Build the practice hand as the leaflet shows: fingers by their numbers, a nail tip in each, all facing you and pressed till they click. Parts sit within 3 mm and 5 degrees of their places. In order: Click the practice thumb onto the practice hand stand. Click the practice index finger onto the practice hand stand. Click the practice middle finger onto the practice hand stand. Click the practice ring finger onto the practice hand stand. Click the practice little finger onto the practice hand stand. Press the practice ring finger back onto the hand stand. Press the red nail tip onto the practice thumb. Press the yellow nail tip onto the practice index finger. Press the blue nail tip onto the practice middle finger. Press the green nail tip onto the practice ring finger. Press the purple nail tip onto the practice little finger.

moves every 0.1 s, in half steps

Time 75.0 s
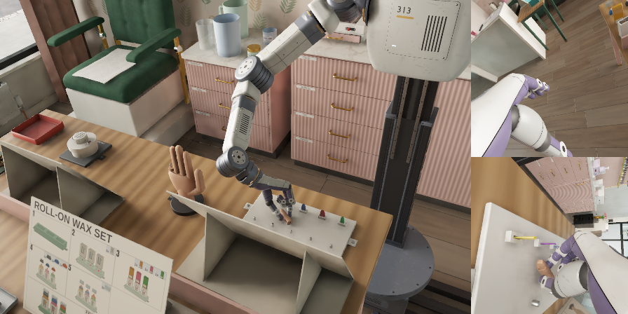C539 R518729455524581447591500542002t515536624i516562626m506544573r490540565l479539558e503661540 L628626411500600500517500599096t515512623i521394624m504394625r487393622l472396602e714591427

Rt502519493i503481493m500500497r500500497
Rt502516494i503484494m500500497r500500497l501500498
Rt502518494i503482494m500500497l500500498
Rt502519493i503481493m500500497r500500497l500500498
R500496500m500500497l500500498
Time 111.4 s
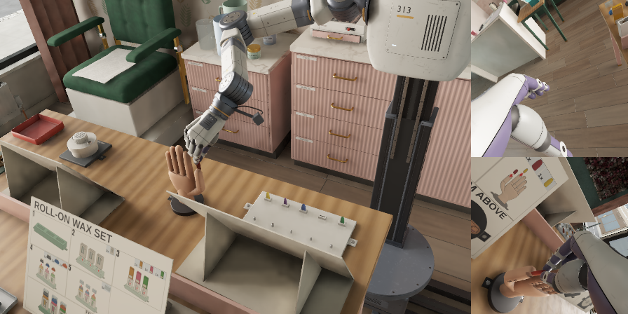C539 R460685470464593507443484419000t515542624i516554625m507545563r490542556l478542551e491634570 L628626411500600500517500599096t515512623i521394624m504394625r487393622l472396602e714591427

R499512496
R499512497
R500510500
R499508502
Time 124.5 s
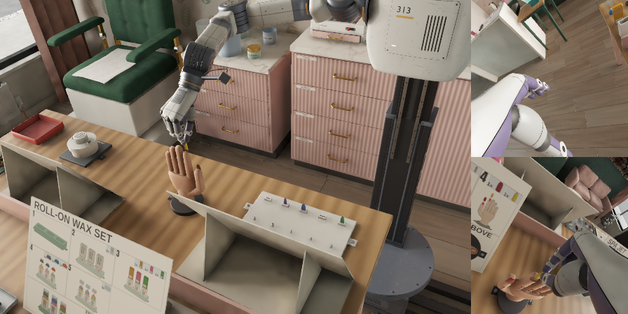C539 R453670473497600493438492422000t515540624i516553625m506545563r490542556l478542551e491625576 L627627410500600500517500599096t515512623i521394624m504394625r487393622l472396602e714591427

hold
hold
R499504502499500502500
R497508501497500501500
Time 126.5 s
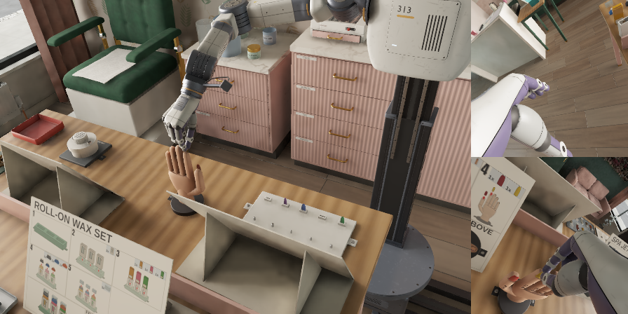C539 R453675473495599491438490422000t515541623i517552625m506545563r490543556l478542551e491627577 L628626411500600500517500599096t515512623i521394624m504394625r487393622l472396602e714590427

R497526501
R497528501
R498528499
hold
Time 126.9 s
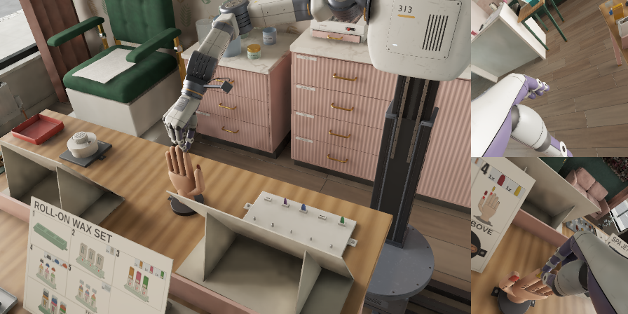C539 R453676473495599490438489422000t515542623i517553625m506545563r490543556l478542551e491627577 L628626411500600500517500599096t515512623i521394624m504394625r487393622l472396602e714590427

hold
R497516501
R497506501
R498500499
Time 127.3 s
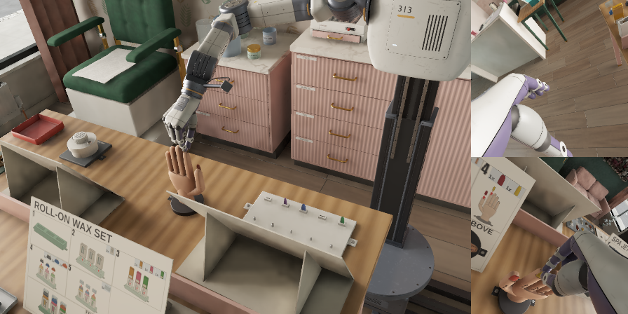C539 R453675474495599491438490422000t515541623i517553625m506545563r490543556l478542551e491627577 L628626411500600500517500599096t515512623i521394624m504394625r487393622l472396602e714591427

R498494499t501512496i502487495
Rt501504499i501496499
Rt500499500i500501500
R500496500t500498500i500503500
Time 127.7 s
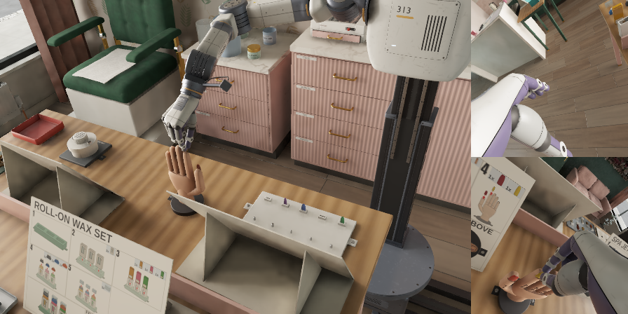C539 R453675473496600492438491422000t515540624i517553625m506545563r490543556l478542551e491627577 L627626411500600500517500599096t515512623i521394624m504394625r487393622l472396602e714591427

Rt500496499i499505499
Ri499504500
hold
Rt500498501i500503501m500498503r500499502l500499503
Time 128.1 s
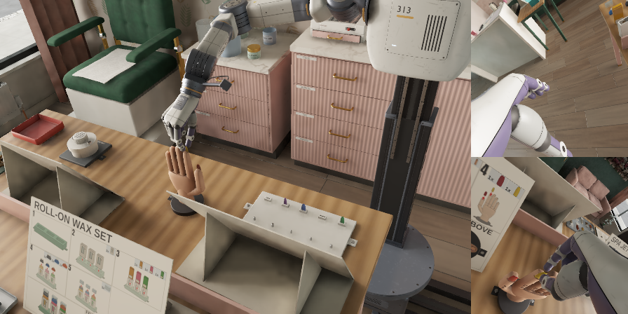C539 R452675473496600492438491422000t515536623i516558625m507545563r490543556l478542551e491626577 L627626411500600500517500599096t515512623i521394624m504394625r487393622l472396602e714590427

R502498501t500498501i500502500m500498505r500497504
R511482499t500498501m500499508r500498506l501498506
R525470495i499501500r500499503
R554494490500498500500t500499500m500500505r500500502l500500503
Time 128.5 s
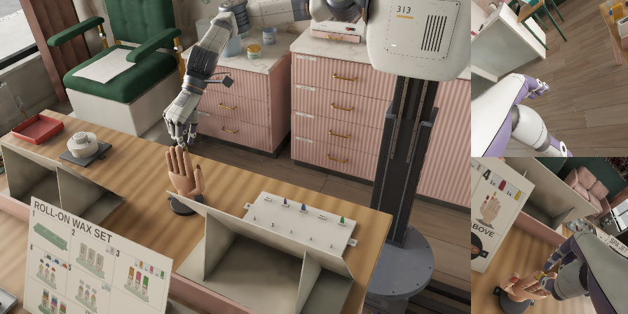C539 R455671473496600492438491422003t515534624i516560625m507543570r490540562l479539556e491625577 L627626411500600500517500599096t515512623i521394624m504394625r487393622l472396602e714591427

R580530486r500500502l500500502
R593552484t500499500m500500502l500500502
R596556482502500501500m500501502r500500502l501499502e501524490
R596558482r500500502e501530484
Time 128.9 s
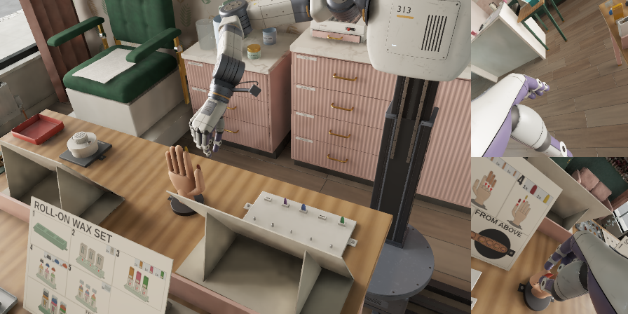C539 R473680470495600492439491421004t515533624i515560625m507543573r490540564l478539559e492629577 L628626411500600500517500599096t515512623i521394624m504394625r487393622l472396602e714591427

R594556482r500500502
R593558484r500500502
R594558482501498498500
R593558484
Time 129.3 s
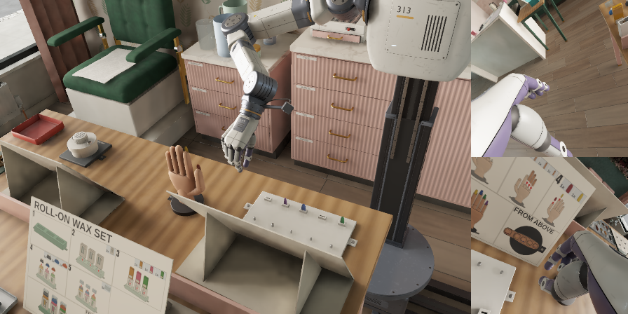C539 R494692466496600492439491421004t515533624i515560625m507544574r490540566l479539559e493639571 L627626411500600500517500599096t515512623i521394624m504394625r487393622l472396602e714591427

R593556484
R596558482502500501500
R594558482e527566456
R593560484e530564457
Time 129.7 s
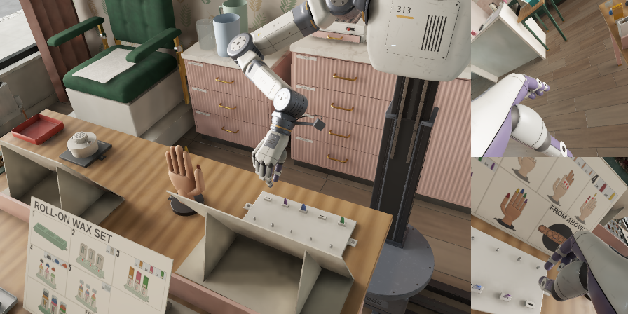C539 R511703463496600493439492421004t515533624i515560625m507544574r490540566l479539559e498653563 L627626411500600500517500599096t515512623i521394624m504394625r487393622l472396602e714590427

R589558484
R582560486501498498500
R567558488
R540556494
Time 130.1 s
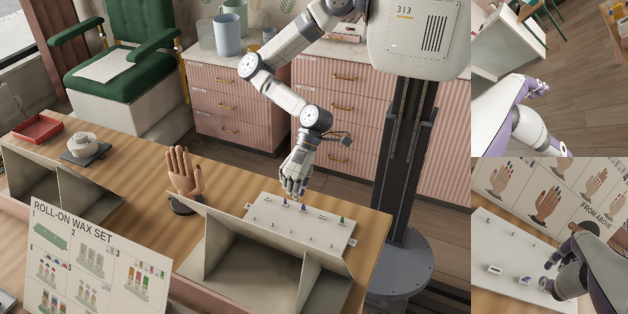C539 R529715460496600493440492420004t515533624i515560625m507544574r490540566l479539559e506666556 L628626411500600500517500599096t515512623i521394624m504394625r487393622l472396602e714591427

R515548499
R500526500
R500508500500500500500
hold
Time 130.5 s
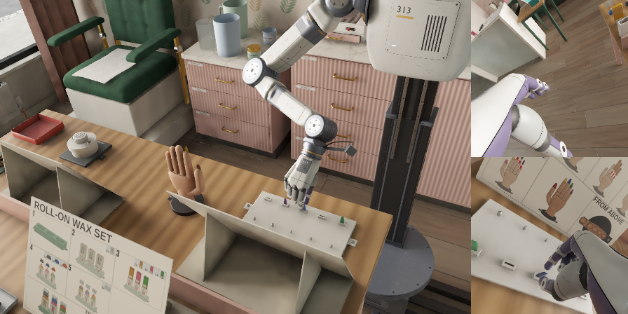C539 R533723460496600493440492420004t515533624i515560625m507544574r490540566l479539559e509669556 L627626411500600500517500599096t515512623i521394624m504394625r487393622l472396602e714591427

R500500500
hold
R497500501
Rt501504500i501495500
hold
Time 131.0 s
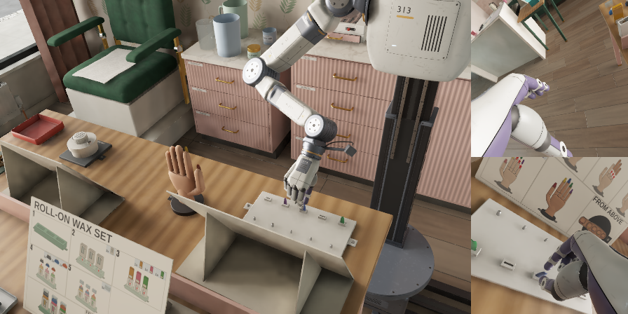C539 R533723460496600493440492420003t515534624i516560626m507544574r490540566l479539559e509669556 L627626411500600500517500599096t515512623i521394624m504394625r487393622l472396602e714591427

Rt500504500i500495500
Rt500504500i500495500
Ri501495500
Rt500504500
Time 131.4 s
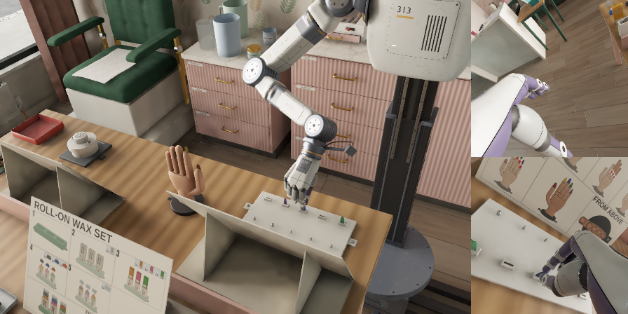C539 R533723460496600493440492420000t515538624i516554626m507544574r490540566l479539559e509669556 L628626411500600500517500599096t515512623i521394624m504394625r487393622l472396602e714591427

Rt500501500
Rt501505498i501494497m500500499r500500499
Rt501509497i501489496m500500497r500500497l500500497
Rt501510496l501500497
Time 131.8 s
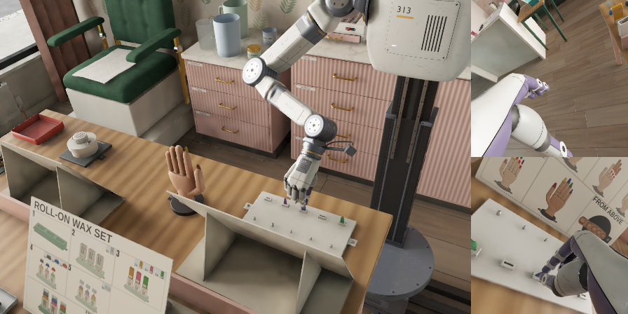C539 R533723460496600493440492420000t515539624i517552625m507544572r490540564l479539558e509669556 L627626411500600500517500599096t515512623i521394624m504394625r487393622l472396602e714591427

Rm500500497r500500497
Rm500500497r500500497l501501497
R500496500m500500497
R500470500m500500497r500500497
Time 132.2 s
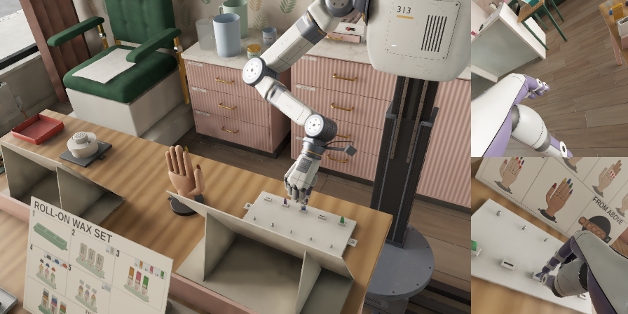C539 R533723460496600493440492420000t515539624i517552626m507544569r490540561l479540555e509668556 L627626411500600500517500599096t515512623i521394624m504394625r487393622l472396602e714591427

R494442500m500500497r500500497l500500498e480478496
R464430507e465458510
R431430518m500500497r500501497l500500498e457440530
R413432523e455428542
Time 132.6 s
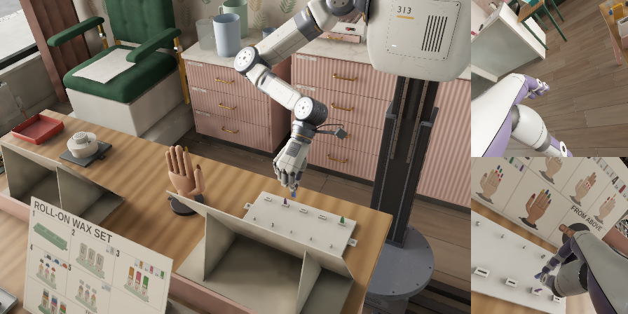C539 R523708462496600493440492421000t515539624i517552626m507544565r490541558l479540552e502660558 L628626410500600500517500599096t515512623i521394624m504394625r487393622l472396602e714591427

R409434523m500500497l500501499
R409436523
R409438523m500501498r499501499
R406436525500502500500
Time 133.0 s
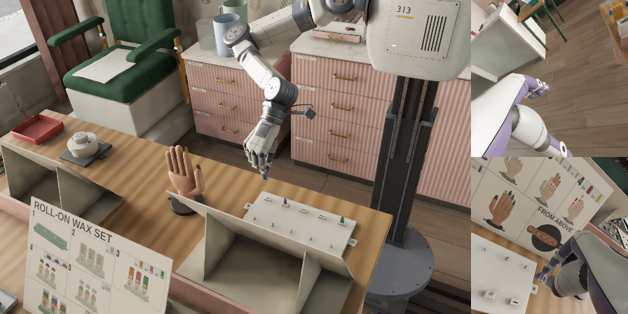C539 R503694467496600493440492421000t515539624i517552626m507545563r490542557l479541552e495644568 L627626411500600500517500599096t515512623i521394624m504394625r487393622l472396602e714591427

R406438525r499501499l500501499
R408440525
R406438525
R406438525
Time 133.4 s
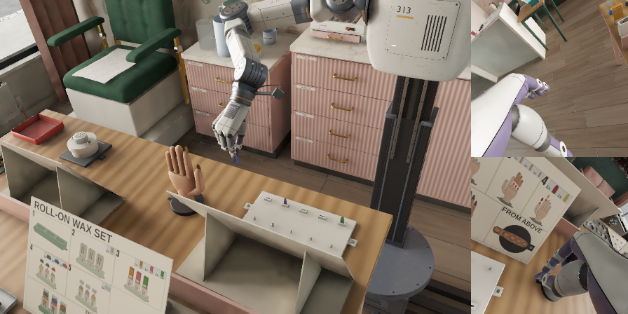C539 R483681472496600493439492421000t515539624i517552626m507545563r490542556l478542551e492630577 L627626411500600500517500599096t515512623i521394624m504394625r487393622l472396602e714591427

R405438522500502500500
R407442523
R405442522
R406450518
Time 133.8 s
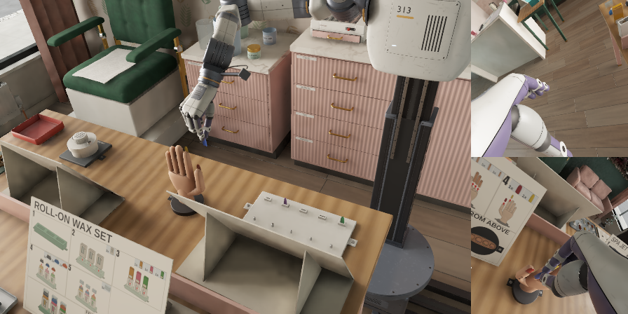C539 R463668477496600494439493421000t515539624i517552626m507545563r490542556l478542551e492622582 L628626411500600500517500599096t515512623i521394624m504394625r487393622l472396602e714591427

R412462514
R424484501
R444506491
R470512490
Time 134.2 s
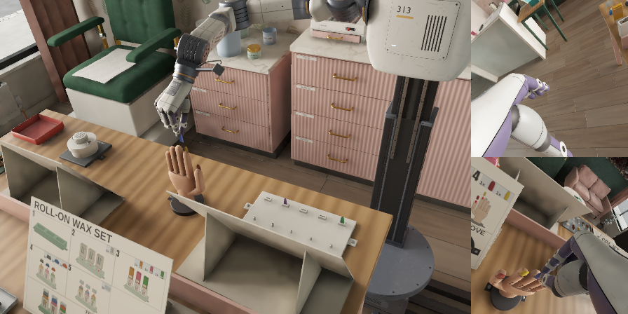C539 R448666477497600494439493421000t515539624i517552626m507545563r490542556l478542551e491624578 L627626411500600500517500599096t515512623i521394624m504394625r487393622l472396602e714591427

R489506496
hold
hold
hold
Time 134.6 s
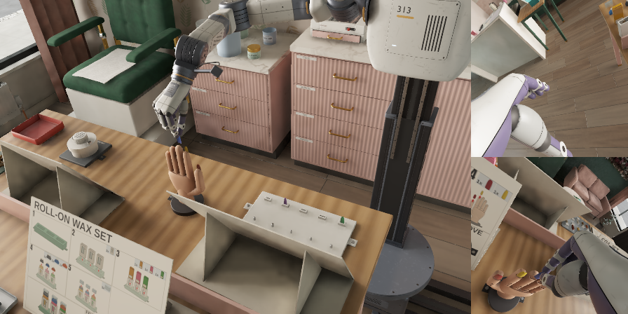C539 R448666477496600493439493421000t515539624i517552626m507545563r490542556l478542551e491624577 L628626411500600500517500599096t515512623i521394624m504394625r487393622l472396602e714591427

hold
R499502497
R499504497498500499500
R499508497
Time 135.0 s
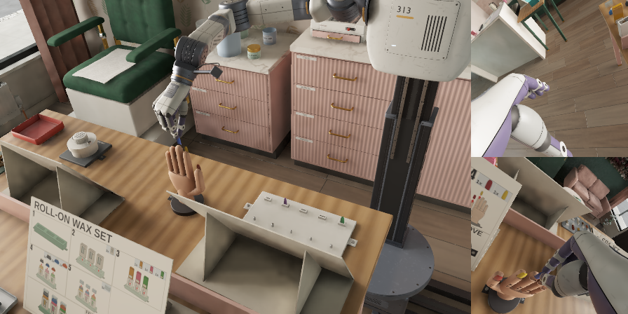C539 R448667476496600493439492422000t515539624i517552626m507545563r490542556l478542551e491625577 L627626411500600500517500599096t515512623i521394624m504394625r487393622l472396602e714591427

R498512499
R499512497
R499512497t502510497r500501500
R499510497
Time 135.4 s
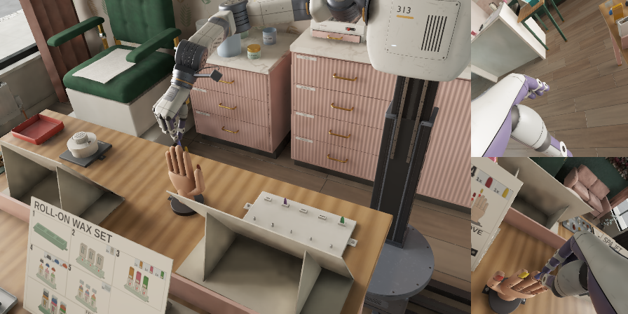C539 R447669476496600493439492421000t515539624i517552626m507545563r490542556l478542551e491625577 L627626411500600500517500599096t515512623i521394624m504394625r487393622l472396602e714591427

R500510500
R500508500
R499508502
R500506500
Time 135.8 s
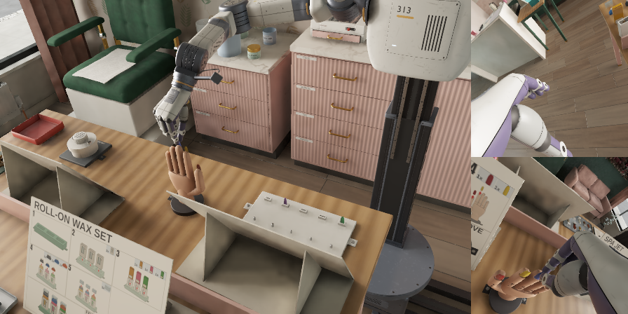C539 R447671476496600493439492422000t515539624i517552626m507545563r490543556l478542551e491626577 L628626411500600500517500599096t515512623i521394624m504394625r487393622l472396602e714591427

R500504500
hold
hold
R500504500t503514495i503486494m500500501
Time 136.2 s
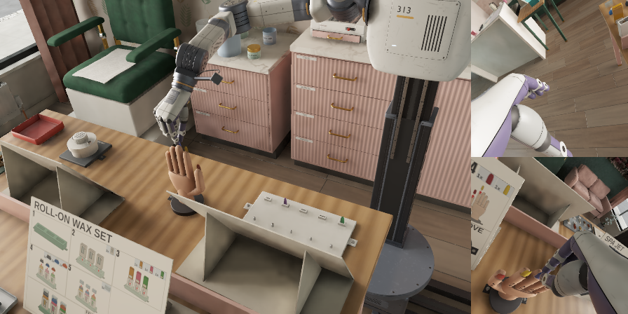C539 R447671476496600493439492422000t515539624i517552626m507545563r490543556l478542551e491626577 L628626411500600500517500599096t515512623i521394624m504394625r487393622l472396602e714591427

R500510500t503517493i503483492
R500516500t503518493i503482492
R500520500
R501524498m500500499
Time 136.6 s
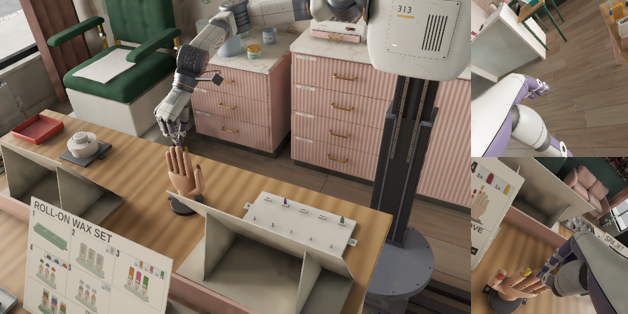C539 R448672476496600492439491422000t515540624i518551625m507545563r490543556l478542551e491626577 L628626411500600500517500599096t515512623i521394624m504394625r487393622l472396602e714591427

R499528497
hold
hold
hold
R498516499
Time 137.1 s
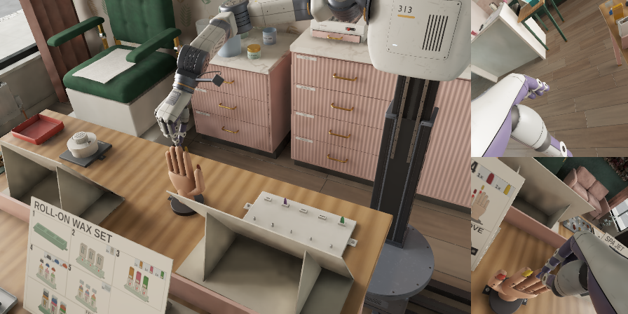C539 R448672476495600492439491422000t515540623i517551625m507545562r490543556l478542551e491626577 L628626411500600500517500599096t515512623i521394624m504394625r487393622l472396602e714591427

R498506499
R498500499
R498494499t503513495i502486494
R500494500t501505499i500495499
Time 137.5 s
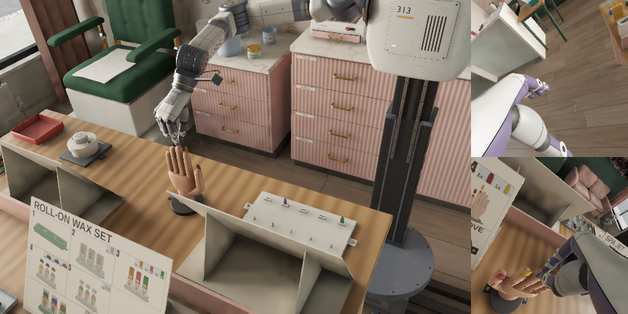C539 R447672476497600493439492422000t515540624i518551625m507545562r490543556l478542551e491626577 L627626411500600500517500599096t515512623i521394624m504394625r487393622l472396602e714591427

Rt500499500i500501500
Rt500497500i500503500
Rt500496499i500506499
Rt500495500i498515501m500499505r500499502l500499504
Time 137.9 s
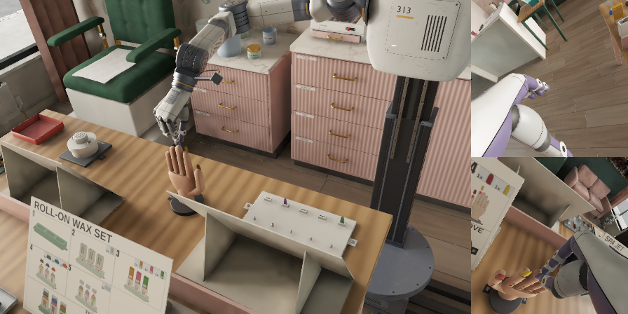C539 R447671476496600493439492422000t515536624i518553626m507545562r490543556l478542551e491626577 L627626411500600500517500599096t515512623i521394624m504394625r487393622l472396602e714591427

Rt500494500i497514500m500498507r500498506l500499503
Rt500498501i498505500m500499505r500499504l501498506
R500496500r500499503l500500503
R507480498m500500502r500500502l500500503
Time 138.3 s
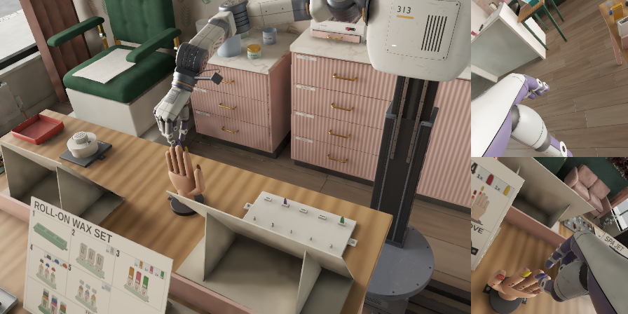C539 R447671476496600493439492422007t515532625i515563626m507544568r490541561l478540556e491626577 L627626411500600500517500599096t515512623i521394624m504394625r487393622l472396602e714591427

R523468495t500501500l500500502
R553488485i500499500r500500502e500490506
R581520478m499500502r500500502
R595538474m499500502r500500502l501500501
